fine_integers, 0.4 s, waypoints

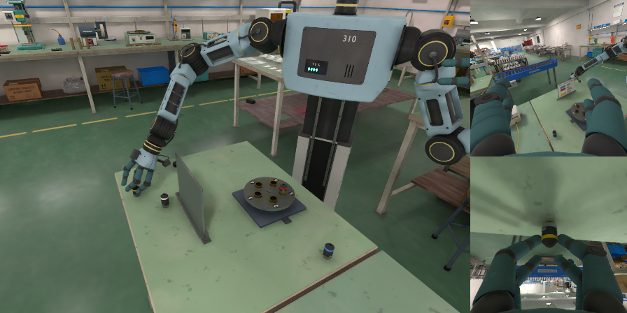R 498 -500 45, 56 -24 -80, 40 92 0, 21, tips 18 -17 132, 19 20 132, -19 16 131, -19 -19 131. L 309 289 476, 49 -87 -7, -87 -47 -16, 112, tips 19 66 131, 19 -66 131, -19 -66 131, -19 66 131. Base. Camera 975 134 596, -76 -40 -51, -47 88 2
49770,-49976,4503,5062,24465,-1691,2129,1806,-1723,13180,1857,2026,13179,-1857,1647,13108,-1857,-1924,13103,30931,28887,47637,15966,-11128,16334,11170,1859,6610,13104,1857,-6615,13100,-1857,-6615,13100,-1857,6613,13102,0,0,0

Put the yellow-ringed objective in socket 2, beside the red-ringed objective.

49721,-49994,4494,5064,24465,-1689,470,1864,-879,12873,1857,780,12763,-1857,628,12761,-1857,-868,12804,30936,28868,47638,15957,-11130,16344,11170,1859,6610,13104,1857,-6615,13100,-1857,-6615,13100,-1857,6613,13101,-5,8,-1
